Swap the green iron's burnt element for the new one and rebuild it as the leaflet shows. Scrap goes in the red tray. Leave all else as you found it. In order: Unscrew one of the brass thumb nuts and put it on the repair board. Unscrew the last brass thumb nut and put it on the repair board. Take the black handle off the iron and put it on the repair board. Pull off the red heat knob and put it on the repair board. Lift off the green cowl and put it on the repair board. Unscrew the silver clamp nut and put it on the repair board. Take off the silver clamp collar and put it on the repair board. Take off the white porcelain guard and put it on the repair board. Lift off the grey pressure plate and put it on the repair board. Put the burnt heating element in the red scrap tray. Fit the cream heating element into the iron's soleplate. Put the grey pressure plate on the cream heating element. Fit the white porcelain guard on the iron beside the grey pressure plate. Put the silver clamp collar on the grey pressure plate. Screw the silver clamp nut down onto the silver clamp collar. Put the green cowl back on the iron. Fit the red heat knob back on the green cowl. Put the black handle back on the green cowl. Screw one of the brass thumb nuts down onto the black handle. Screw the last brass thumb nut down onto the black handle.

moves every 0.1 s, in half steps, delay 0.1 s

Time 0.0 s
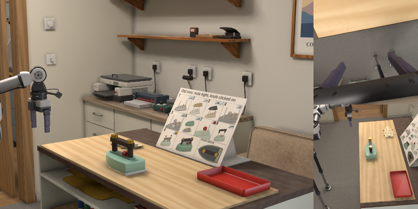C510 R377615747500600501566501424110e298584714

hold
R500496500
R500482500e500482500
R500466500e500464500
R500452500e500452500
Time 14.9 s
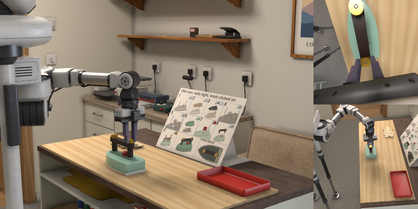C510 R475615695500600500566500575025e390557723

R499500502499378502500
R499500502501378503500e500470493
R499500502501376503500
R499500502499376502500
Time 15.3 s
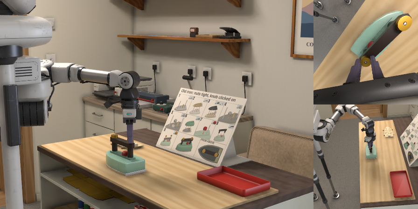C510 R475615695500600500485500599025e390551721

R499500502500378500500
R499500502502378501500
R499500502501378503500e503496499
R499500502501378503500e503506502
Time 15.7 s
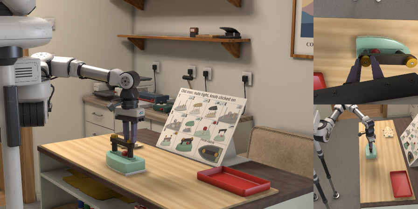C510 R475615695500600500415500552025e390544719

R499500502501378503500e504502501
R500500500501378503500e501504503
R500500500501384503510
R500500500499426502507
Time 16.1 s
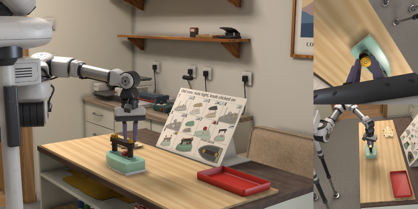C510 R475615695500600500405500468025e390545720

R499500502500472500500
hold
R500500500501508503500
R501500498499548502500e504520508
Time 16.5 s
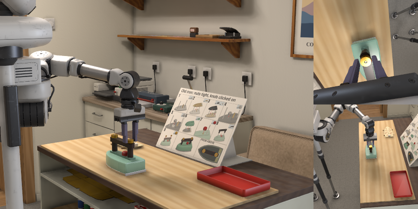C510 R475615696500600500421500439032e389544719

R501500498500592500500
R500500500501616498500
R499500502501622498500
R500500500500622500500
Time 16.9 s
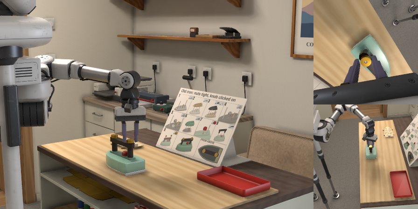C510 R475615695500600500401500489032e390548721

R500500500500622500500
R500500500500622500500e499538509
R500502500498622499500
R500500500500620500500
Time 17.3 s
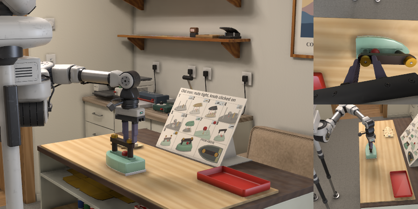C510 R475615695500600501428500569032e390555722

R500500500500620500500
R500500500500622500500
R500500500498622499500
R500500500498622499500
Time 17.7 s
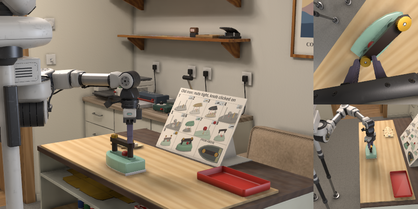C510 R475615695500600500506500600032e390561723

R500500500501620498500
R500502500501620498500
R500500500500622500500
R500500500500622500500
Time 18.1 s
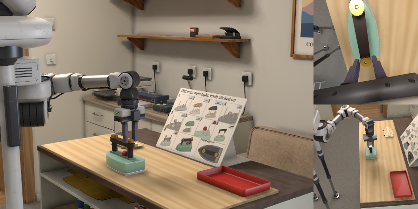C510 R475615695501600500580499560032e390565724

R500500500500622500500
R500500500500622500500
R500500500500622500500e500498500
R500500500498620499500e498488499
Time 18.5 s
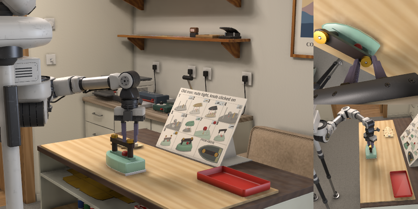C510 R475615696500600500597500476032e391569724

R500500500500620500500
R500500500500622500500
R499502497500614500484
R500500500500572500500
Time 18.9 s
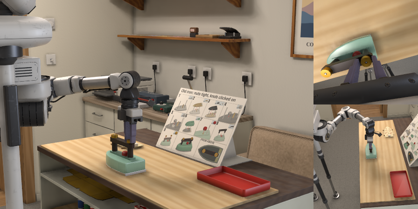C510 R475615695500600500544500410032e391569724

R500500500500528500500
hold
R499500502500500500500
hold
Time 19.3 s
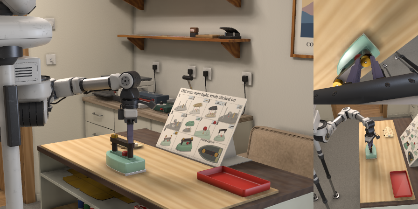C510 R475615695499600500513500401024e392570724

hold
hold
R500500500500452500500
R502500501500404500500
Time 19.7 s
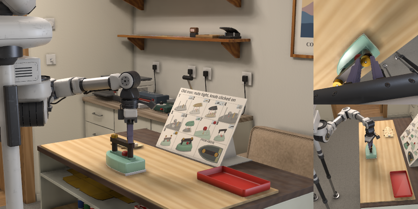C510 R475615695500600500513500401024e392570724

R502500501500380500500
R501500503500378500500
R501500503502378501500
R501500503502378501500
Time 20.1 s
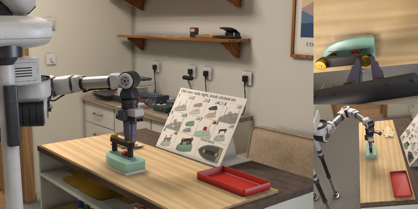C510 R475615695500600499578499437023e391566724

R501500503502376501500
R501500503500376500500
R499500502499378502500
R499500502501378503500e497480498
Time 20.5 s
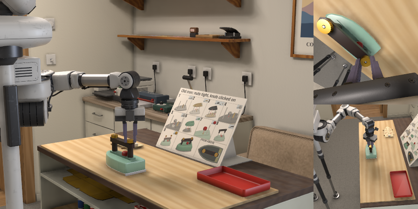C510 R475615695501600500598499520023e390561723

R499500502501378503500
R499500502501378503500
R499500502501378503500
R499500502499376502500
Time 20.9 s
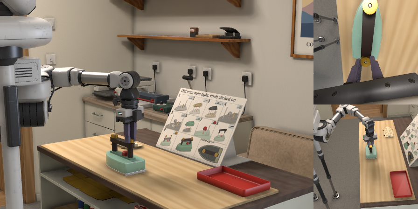C510 R475615695501600500548500588023e390557722

R499500502499376502500
R499500502501378503500
R497500501501378503500
R497500501502378501500e499468490
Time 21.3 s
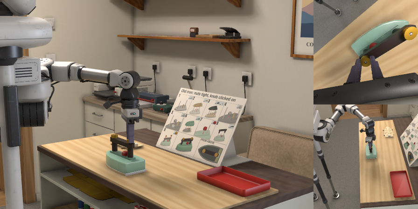C510 R475615695500600500463500593023e390549721

R497500501500378500500
R498500499499380502500e501494498
R498500499501380503500e502500501
R500500500499378502500e503498499
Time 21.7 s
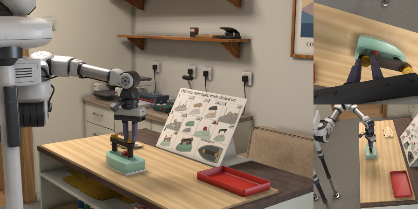C510 R475615695500600500405500532023e390544719

R500500500499378502500e503508502
R500500500501386503510
R500500500499428502509
R500500500499472502500
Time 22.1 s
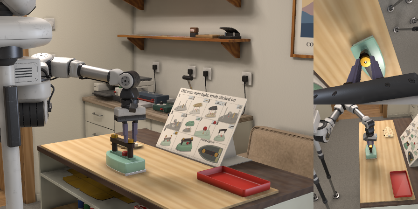C510 R475615695500600500414500449023e390545719

hold
hold
R500500500500500500500
R500500500500508500500
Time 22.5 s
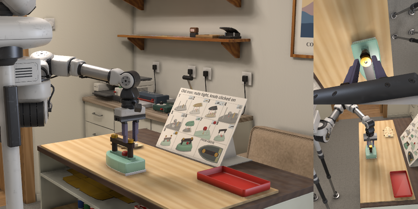C510 R475615696500600500421500439032e390543719

R500500500500546500500
R500500500500588500500e501530510
R500500500500612500500
R500500500501616498500
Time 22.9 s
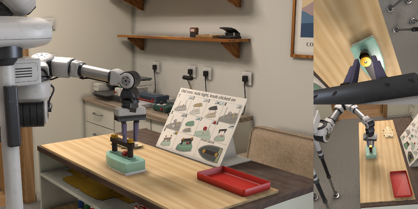C510 R475615696500600500406499466032e390546720

R500500500501616498500
R500500500500616500500
R500500500500618500500
R500500500498618499500e500536507
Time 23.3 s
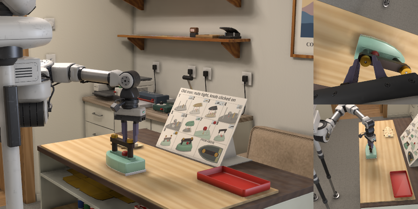C510 R475615696500600501412499547032e390553722

R498500499498616499500
R500500500500616500500
R500500500501616498500
R500500500501616498500
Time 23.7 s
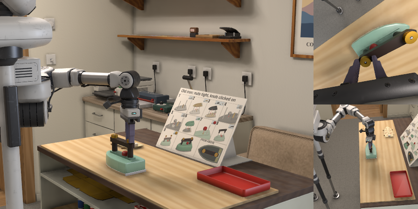C510 R475615695500600500476500597032e390559723

R500500500500616500500
R500502500500616500500
R500502500500616500500
R500500500498616499500
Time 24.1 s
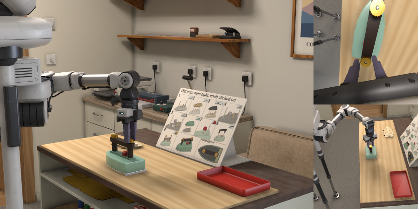C510 R475615695500600500556499583032e390564723

R500498500498618499500
R500500500500618500500
R500502500500616500500
R500500500500608500484
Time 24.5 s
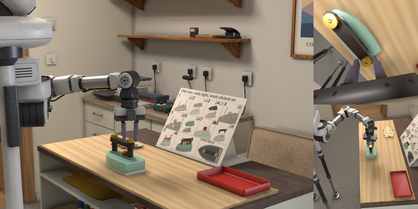C510 R475615695500600500599500513032e391568724

R500500500500570500500
R501500498500528500500
hold
hold
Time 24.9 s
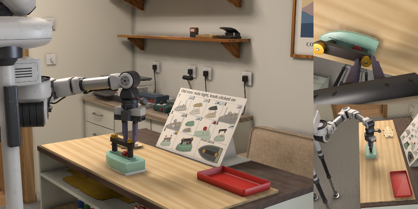C510 R475615695500600500593500462025e392570724

hold
R499500502500492500500
R499500502500456500500e498498499
R500500500500414500500
